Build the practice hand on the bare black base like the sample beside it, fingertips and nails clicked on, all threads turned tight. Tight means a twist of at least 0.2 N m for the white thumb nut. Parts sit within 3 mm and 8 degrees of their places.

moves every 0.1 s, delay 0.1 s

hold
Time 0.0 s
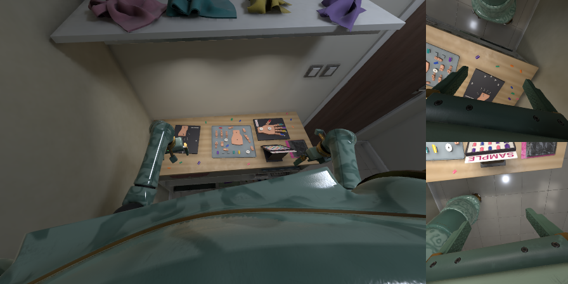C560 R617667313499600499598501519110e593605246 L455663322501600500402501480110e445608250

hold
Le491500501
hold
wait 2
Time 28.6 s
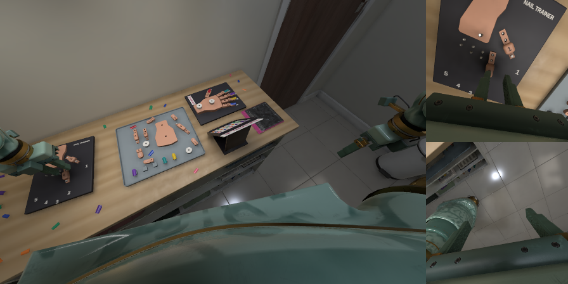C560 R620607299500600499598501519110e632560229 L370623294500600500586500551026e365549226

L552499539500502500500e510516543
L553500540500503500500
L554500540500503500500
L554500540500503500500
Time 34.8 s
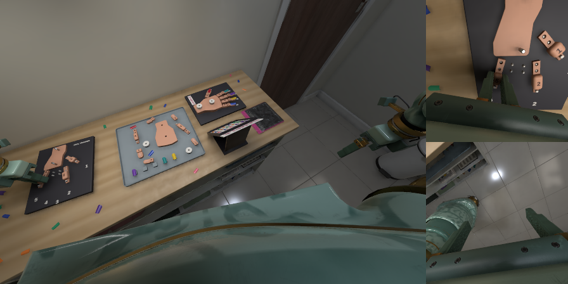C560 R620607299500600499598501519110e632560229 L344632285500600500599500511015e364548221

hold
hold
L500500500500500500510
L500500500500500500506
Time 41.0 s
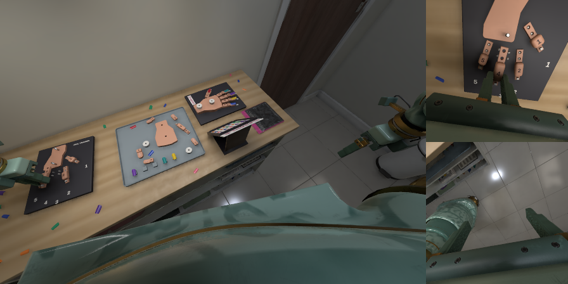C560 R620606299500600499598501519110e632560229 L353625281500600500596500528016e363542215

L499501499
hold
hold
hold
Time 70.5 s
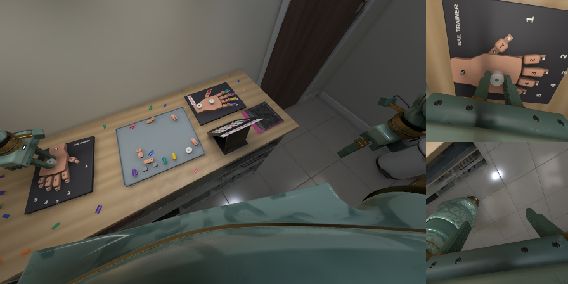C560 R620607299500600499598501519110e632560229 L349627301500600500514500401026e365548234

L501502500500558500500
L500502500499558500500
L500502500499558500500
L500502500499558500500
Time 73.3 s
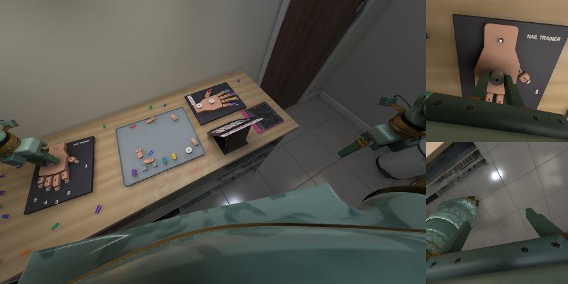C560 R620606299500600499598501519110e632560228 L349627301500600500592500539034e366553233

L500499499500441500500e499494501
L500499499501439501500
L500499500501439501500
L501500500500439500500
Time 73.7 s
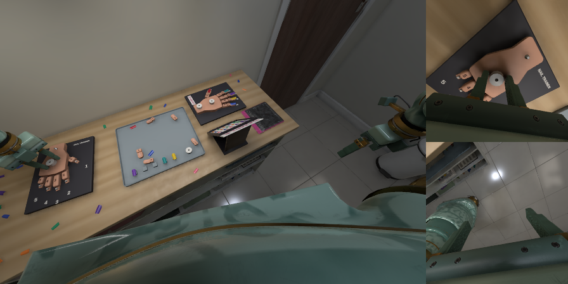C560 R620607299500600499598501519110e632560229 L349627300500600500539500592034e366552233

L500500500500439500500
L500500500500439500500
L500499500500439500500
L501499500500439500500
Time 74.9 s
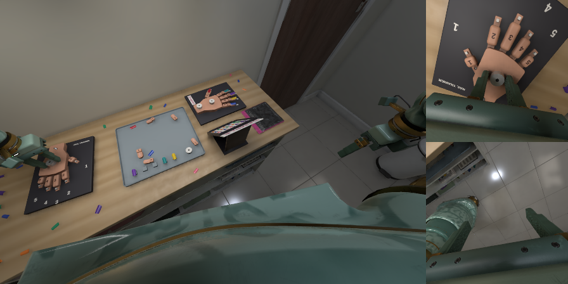C560 R620606299500600499598501519110e632560229 L349627300500600500433500426034e366549233

L500500500500439500500
L500500500501439500500
L500500500501439500500
L500500499500443500500
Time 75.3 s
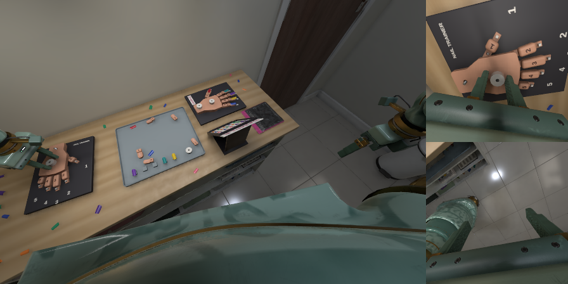C560 R620607299500600499598501519110e632560229 L349627300500600500516500401034e366549233

L500499500500450500500
L500499500500469500500e500496501
hold
hold
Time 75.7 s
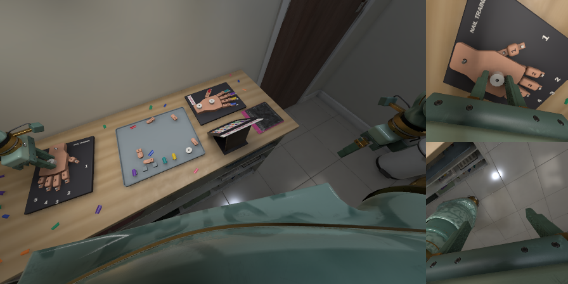C560 R620607299500600499598501519110e632561229 L349627301501600500559500420034e366548234

hold
L500500500500519500466
L500500500500539500500
L500500500500551500500
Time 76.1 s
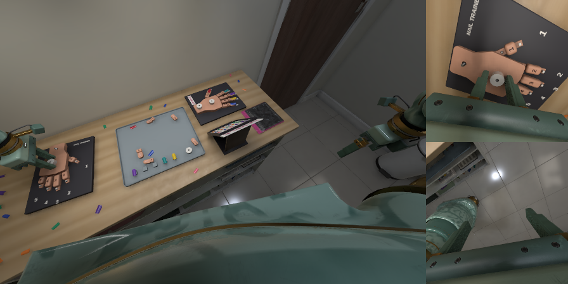C560 R620607299500600499598501519110e632560229 L349628301501600500544500410034e366548234

L500500500500554500500
L500500500500556500500
L501500499500556500500
L501500500500556500500
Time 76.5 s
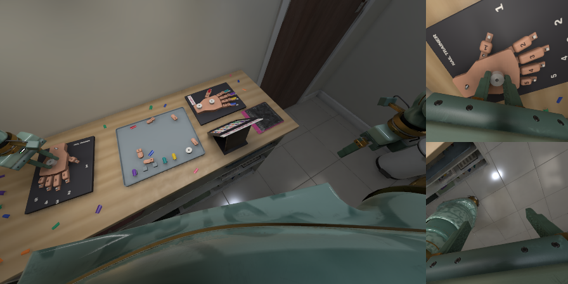C560 R620607299500600499598501519110e632561229 L348628301500600500466500406025e366550234

L501500500500557500500
L501500500500557500500e499499502
L501500500500556500500
L501500500500556500500
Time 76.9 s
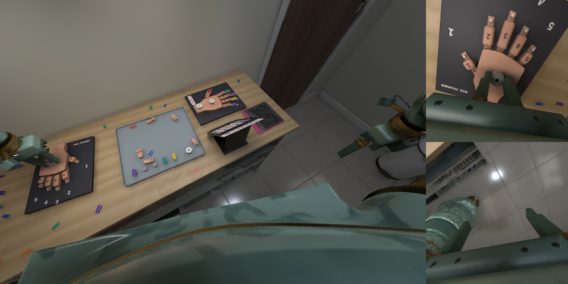C560 R620607299500600499598501519110e632560229 L349627300500600500408500461025e366550233

L501500500499557500500
L500500500499557500500
L500500500499557500500
L501500500500556500500
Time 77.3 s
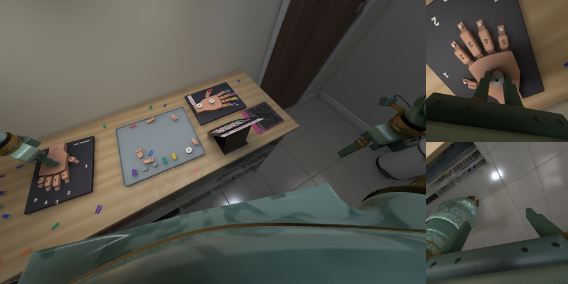C560 R620606299500600499598501519110e632560229 L349627300500600500414500551025e366551233

L501500500500556500500
L501500500500557500500
L501500500500557500500
L501500500499556500500
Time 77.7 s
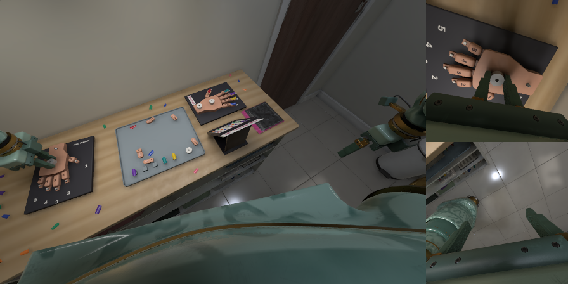C560 R620606299500600499598501519110e632560229 L349627300500600501470499595025e366551232

L501500500499556500500
L500500500499557500500e500499502
L500500500499557499500
L500500500499556500500
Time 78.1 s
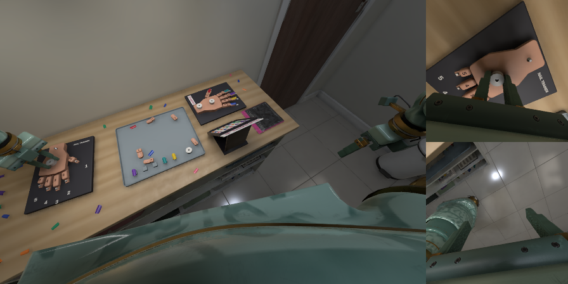C560 R620607299500600499598501519110e632560229 L349628300500600500559500581025e366552233

L500500500499556500500
L500500500500553500500
L500500500500546500500
L500500500500528500500
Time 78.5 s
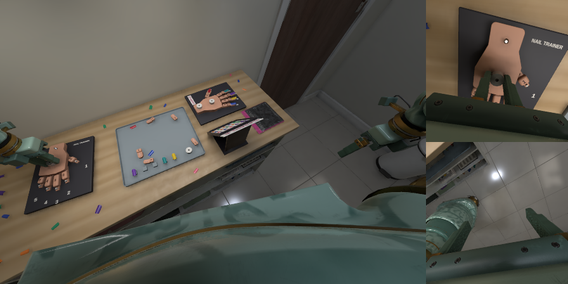C560 R620606299500600499598501519110e632560229 L349628300500600500598500518025e366553232

hold
hold
hold
L500500500500480500510
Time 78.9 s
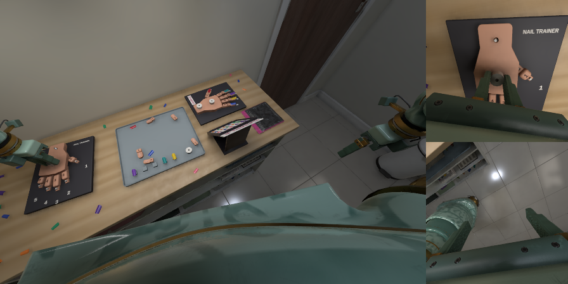C560 R620606299500600499598501519110e632560229 L349628300500600500600499509025e366553232

L500500500500458500509
L500499500500445501500
L500499500500441501500
L500499500500440500500
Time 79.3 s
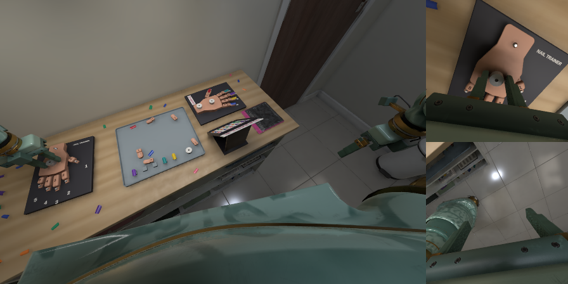C560 R620606299500600499598501519110e632560228 L349627300500600500568500573034e366553232

L500500500500439500500e500495501
L500500499500439500500
L500499499500439500500
L500500500500439500500
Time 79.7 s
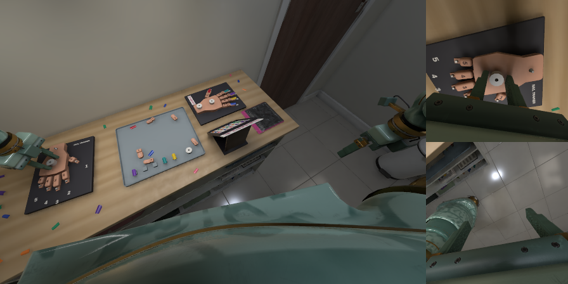C560 R620607299500600499598501519110e632560229 L349628300500600500497500600034e366552233

L500499500500439500500
L501499500500439500500
L500500499500439501500
L500500500500439501500
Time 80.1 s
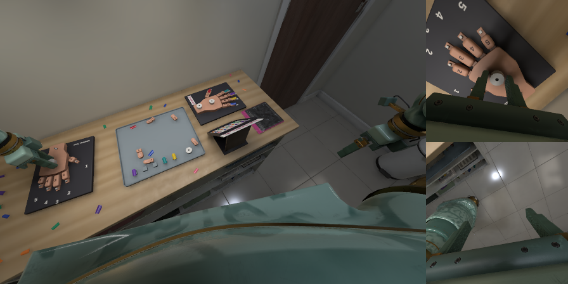C560 R620607299500600499598501519110e632560229 L349628301500600500420500560034e366551233

L500500500501439500500
L500499500501439500500e499495501
L500499499500439500500
L501499500500439500500
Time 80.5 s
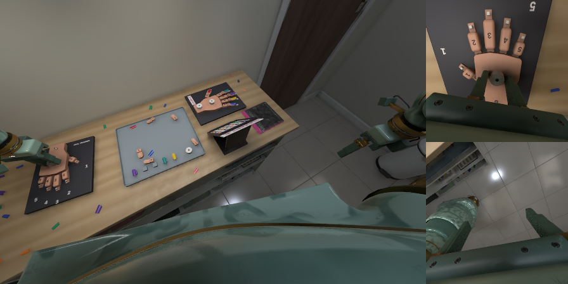C560 R620607299500600499598501519110e632560229 L349628301500600500407500464034e366550233

L501500500500439500500
L500500500500439500500
L500500499501439500500
L500500500501439500500
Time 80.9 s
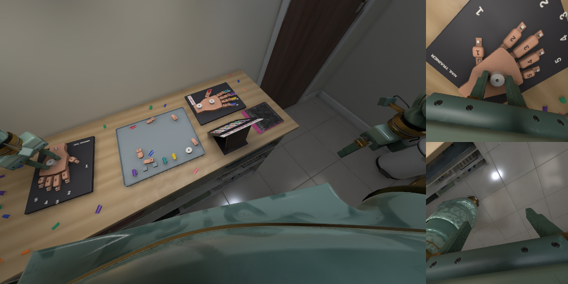C560 R620607299500600499598501519110e632560229 L349628300500600500470500405034e366550234

L500499500500439500500
L500499500500443500500
L500500499500450500500e499495501
L500500499500470500500
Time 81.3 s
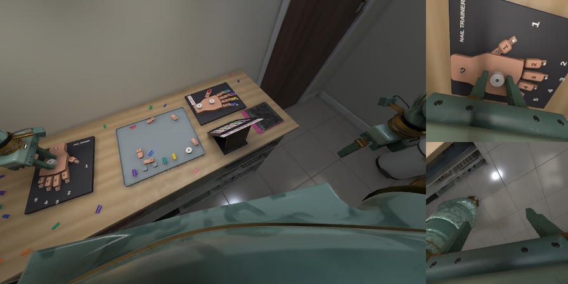C560 R620607299500600499598501519110e632560229 L349628300500600500542500409034e366549234

L500499500500489500500
hold
hold
L500500500500521500466
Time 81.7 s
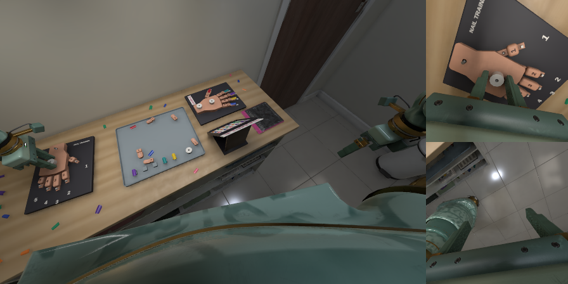C560 R620607299500600499598501519110e632560229 L349628301501600500558500419034e365548234

L500500500500542500500
L500500500500554500500
L500500500500559500500
L500500500500561500500
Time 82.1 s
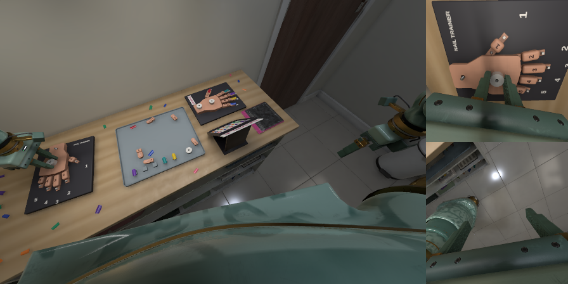C560 R620607299500600499598501519110e632560229 L349628300500600500501500400026e366549234

L500500500500561500500
L500500500500561500500
L500500500500561500500
L500500501500561500500
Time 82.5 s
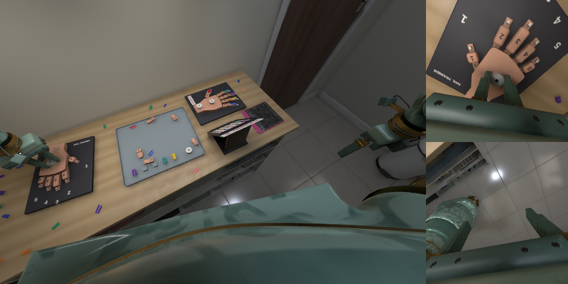C560 R620607299500600499598501519110e632560229 L349628300500600500422500437026e366550233

L500500501499561500500
L500500501499561500500e500499502
L500500501500561500500
L501500501500561500500
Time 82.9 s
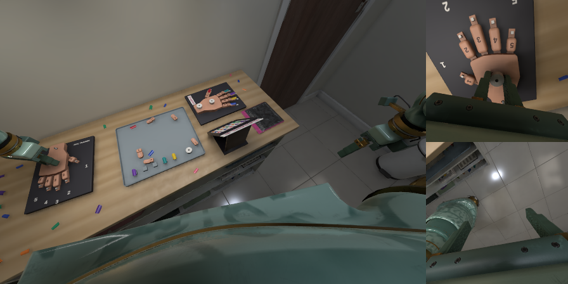C560 R620606299500600499598501519110e632560229 L348628300500600500402500521026e366550233

L501500501500561500500
L501500501499561500500
L501500501499561500500
L501500501499562499500
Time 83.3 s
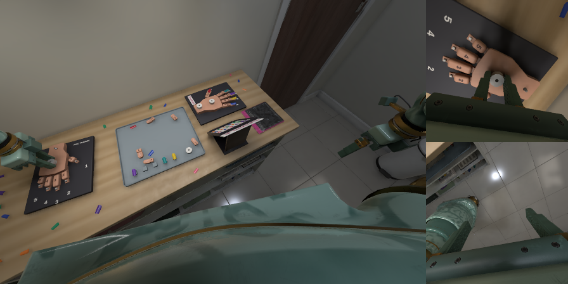C560 R620606299500600499598501519110e632560229 L348628300500600500455500589026e366551233

L501500501499562499500
L501500500499561499500
L501500500499561500500
L501500500499561500500e500498502
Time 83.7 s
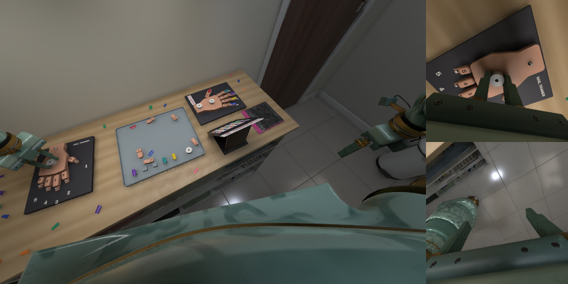C560 R620606299500600499598501519110e632560228 L348628300500600500542500591026e366552233

L501500500499560500500
L501500500499557500500
L501500500499550500500
L501500500500531500500
